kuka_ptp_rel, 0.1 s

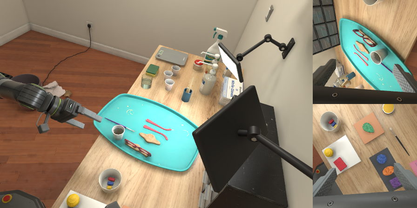R joints 52 -16 70 9 -112 144, 598 44 258, 3 26 -96, 90 -43 -9, 110. L joints -21 25 136 -6 -73 -70, 386 391 188, 68 34 -64, -69 4 -72, 110. Torso joints 793. Camera 697 -33 814, -12 70 -70, 94 30 14

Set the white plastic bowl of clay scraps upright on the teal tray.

L: PTP_REL {A1 0.94, A2 -1.49, A3 -0.47, A4 0.14, A5 -1.17, A6 2.44}
